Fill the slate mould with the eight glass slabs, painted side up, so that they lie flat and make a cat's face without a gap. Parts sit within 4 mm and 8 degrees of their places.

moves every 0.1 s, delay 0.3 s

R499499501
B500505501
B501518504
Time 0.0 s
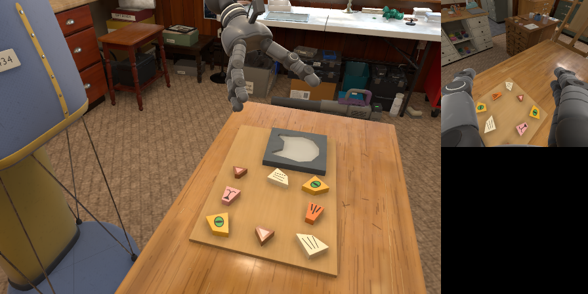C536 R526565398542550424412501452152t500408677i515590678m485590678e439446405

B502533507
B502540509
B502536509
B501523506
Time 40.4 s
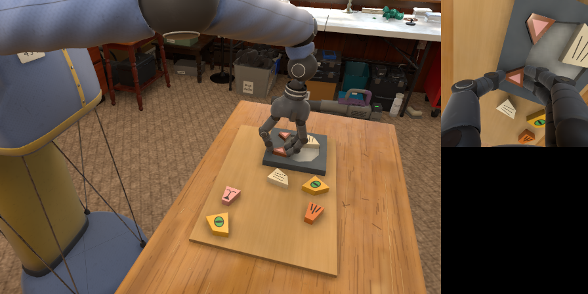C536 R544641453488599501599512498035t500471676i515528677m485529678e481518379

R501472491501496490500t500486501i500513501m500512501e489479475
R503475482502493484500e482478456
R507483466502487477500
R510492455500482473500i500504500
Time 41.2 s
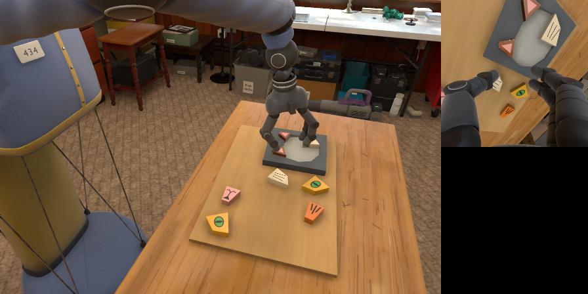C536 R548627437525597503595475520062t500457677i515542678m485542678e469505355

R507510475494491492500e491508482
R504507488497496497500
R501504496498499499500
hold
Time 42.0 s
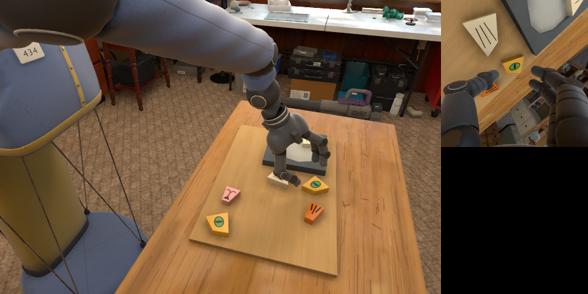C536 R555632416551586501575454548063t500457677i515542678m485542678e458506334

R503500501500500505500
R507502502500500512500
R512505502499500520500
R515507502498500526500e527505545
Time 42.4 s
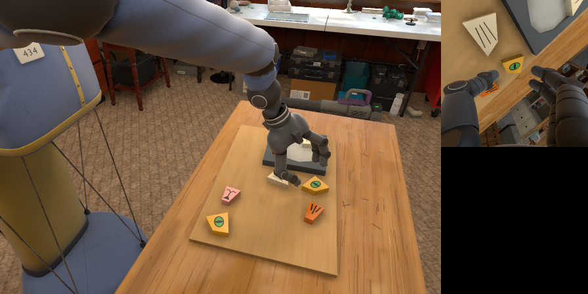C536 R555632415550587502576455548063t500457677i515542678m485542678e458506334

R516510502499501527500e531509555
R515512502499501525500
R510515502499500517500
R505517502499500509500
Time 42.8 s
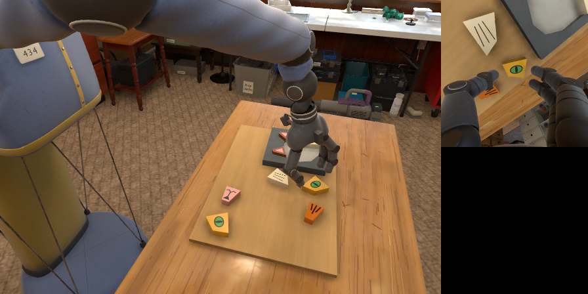C536 R560636416522598501585480548063t500457677i515542678m485542678e465507345

R500515500
R499510500
R500504501500500500500
hold
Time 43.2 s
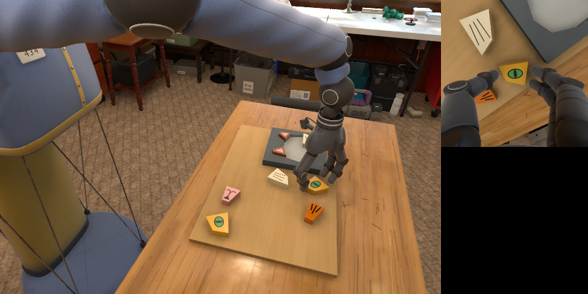C536 R563643416500600500588500548063t500457677i515542678m485542678e475513363

hold
hold
Rt500505500i500496500m500495500
Rt500507500i500494500m500494500
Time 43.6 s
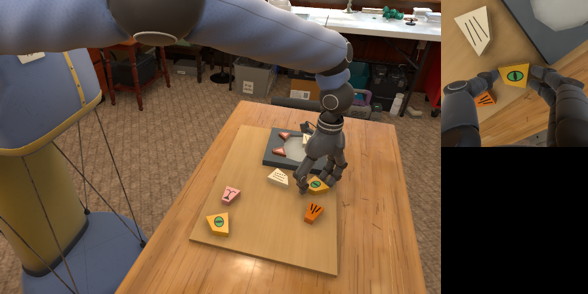C536 R563645416500600500588500548063t500457677i515542678m485542678e476515364

Rt500504499i500497499m500497499
Rt500503500i500497500m500497500
Rt500500499i500495500m500495500
Ri500496500
Rt500502500i500499500m500499500
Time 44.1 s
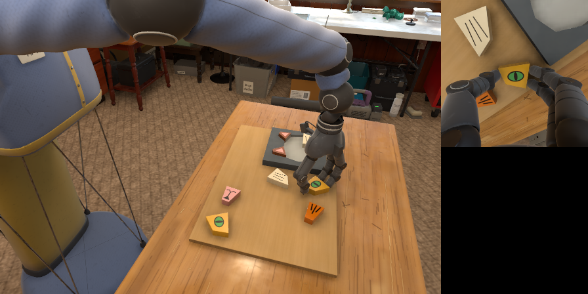C536 R563645416500600500588500548054t500461677i515538678m485538678e476515364

Rt500507499i500499499m500499499
Rt500511498i500497499m500497499
Rt500511498i500494499m500494499
R499498501i500493499m500493498
R499494501t500509498i500491498m500491498
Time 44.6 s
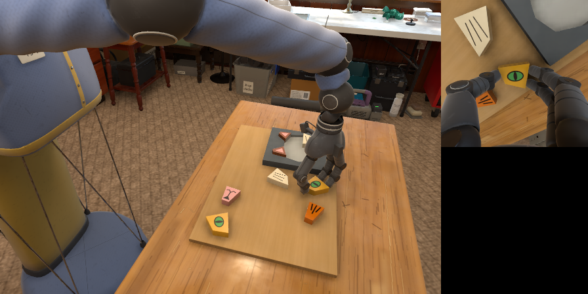C536 R563645416500600500588500548052t500462676i515537678m485536678e476515364

R499490501t500509498
R499484501i500492499
R499480502500498500500
R499479505500492500500e499486507
R499482509499484500500
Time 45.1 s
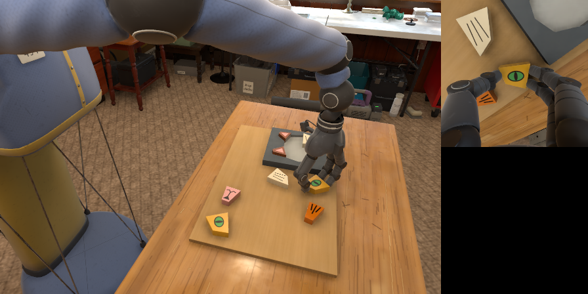C536 R563644416500600500588500548050t500464676i515537678m485536678e475514363

R499487516499472500500
R498493521499461500500
R498497524500453500500e503483527
R497497526500450500500
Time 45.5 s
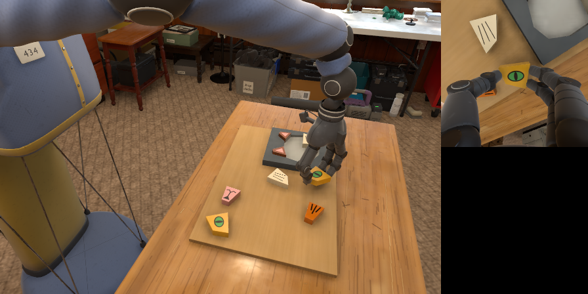C536 R563636418500600500582500558050t500464676i515537678m485536678e474508365

R497498526500449500500
R497499526500449500500e503486533
R498499526500449500500
R498497526499449500500
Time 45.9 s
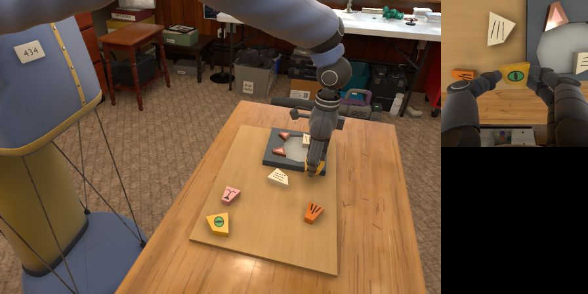C536 R563635427500600500531500595050t500464676i515537678m485536678e475500375

R498498526500449500500
R498498527500448500500e499487536
R498499526500448500500e498487538
R497498526500449500500e497488538
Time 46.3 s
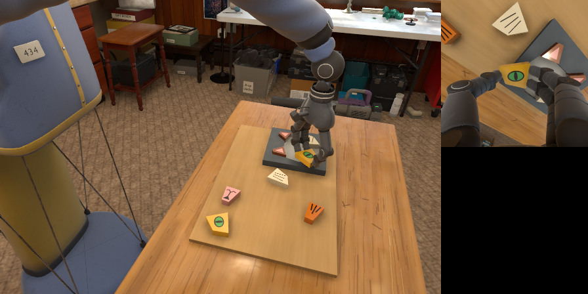C536 R562635437500600500458500591050t500464676i515537678m485536678e475493389

R497498526500449499500e497491535
R498498526501449499500e497493532
R498498526502449498500e498496524
R497499525502449498500e499500516
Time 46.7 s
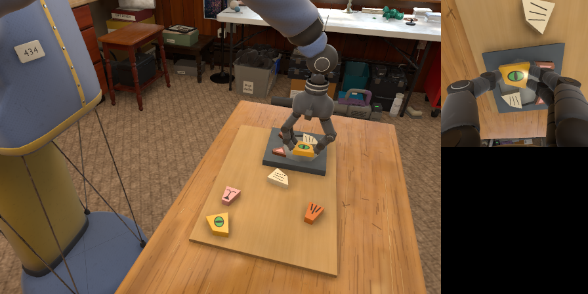C536 R561635448500600500407500537050t500464676i515537678m485536678e474486404

R497500525502449497500e500502511
R498499524503451496500e501502507
R498499521503457496500e504507498
R498500517502465497500e506512490
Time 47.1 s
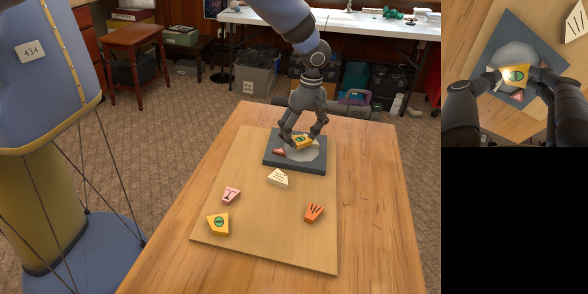C536 R560635459501600502407502464050t500464676i515537678m485536678e472482415

R498501511501477497500e506512488
R499500506501488498500e505509491
hold
hold
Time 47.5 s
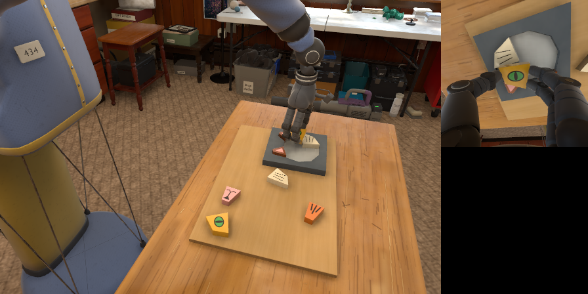C536 R560635468503600507446507416050t500464676i515537678m485536678e473484416

hold
R499499501500499500500
R498500502500497500500e503508497
R498502502500497500500e504510494
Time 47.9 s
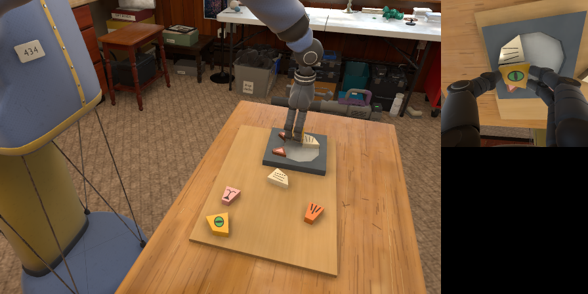C536 R560636470504600508455509411050t500464676i515537678m485536678e473485413

R498503501e505511494
R499504501e505511496
R499504502e505512497
R500503504e505512498
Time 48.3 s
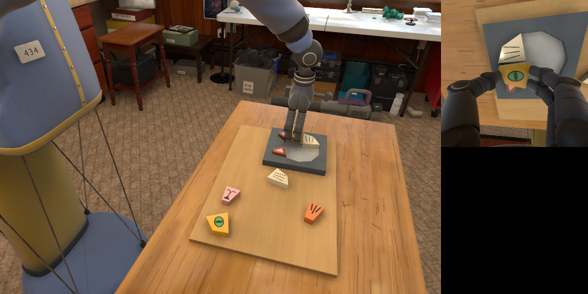C536 R559637470504600508458509410050t500464676i515537678m485536678e474486412

R501502504e504511499
R500503503e504511499
R499504501e504511497
R499504500e504511496
